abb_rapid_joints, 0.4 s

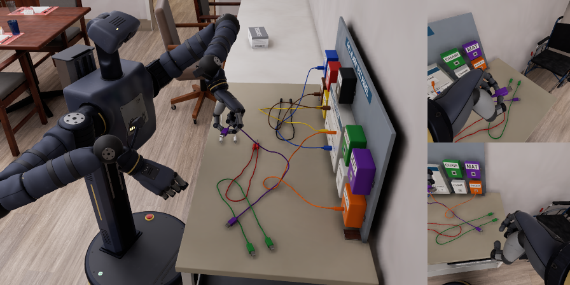R joints 81 87 -61 132 -90 61 -117, 437 -248 224, 4 50 -86, 100 -7 0, 14, tips 17 26 106, 17 67 108, 7 43 75, -10 40 66, -21 39 60. L joints 127 32 -104 116 82 -54 102, 491 -25 277, 1 -48 -88, -100 2 -2, 5, tips 19 -33 107, 18 -60 109, 7 -45 63, -10 -43 56, -22 -42 51. Torso joints 593. Base. Camera 938 -923 941, -39 72 -57, 89 46 -4
T_ROB_R: MoveAbsJ [81.2,86.8,-60.5,131.8,-90.4,61.2,-116.9], vmax, fine, tool0;
T_ROB_R: g_MoveTo 14.0;
T_ROB_R: Set_thumb [16.9,26.4,106.0];
T_ROB_R: Set_index [17.4,67.3,107.9];
T_ROB_R: Set_middle [6.6,43.5,74.6];
T_ROB_R: Set_ring [-9.9,40.4,65.7];
T_ROB_R: Set_little [-21.4,39.3,59.7];
T_ROB_L: MoveAbsJ [126.8,32.1,-103.6,115.7,81.5,-54.1,101.9], vmax, fine, tool0;
T_ROB_L: g_MoveTo 4.7;
T_ROB_L: Set_thumb [19.0,-32.5,107.0];
T_ROB_L: Set_index [18.0,-59.6,108.8];
T_ROB_L: Set_middle [6.6,-44.8,62.9];
T_ROB_L: Set_ring [-10.3,-42.7,56.2];
T_ROB_L: Set_little [-22.0,-41.7,51.4];
Set_torso [592.7];
Set_base [0.0,0.0,0.0];

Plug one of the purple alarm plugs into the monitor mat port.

T_ROB_R: MoveAbsJ [81.1,86.8,-60.6,131.8,-90.6,61.1,-116.9], vmax, fine, tool0;
T_ROB_R: g_MoveTo 13.8;
T_ROB_R: Set_thumb [16.8,26.2,106.0];
T_ROB_R: Set_index [16.6,67.1,107.8];
T_ROB_R: Set_middle [6.6,43.5,74.7];
T_ROB_R: Set_ring [-9.9,40.5,65.9];
T_ROB_R: Set_little [-21.2,39.3,59.8];
T_ROB_L: MoveAbsJ [136.0,45.4,-107.6,127.0,80.1,-68.7,117.3], vmax, fine, tool0;
T_ROB_L: g_MoveTo 0.0;
T_ROB_L: Set_thumb [23.0,-65.1,80.5];
T_ROB_L: Set_index [26.0,-28.5,79.8];
T_ROB_L: Set_middle [6.6,-44.9,62.8];
T_ROB_L: Set_ring [-10.5,-43.0,56.1];
T_ROB_L: Set_little [-21.3,-40.8,52.1];
Set_torso [593.7];
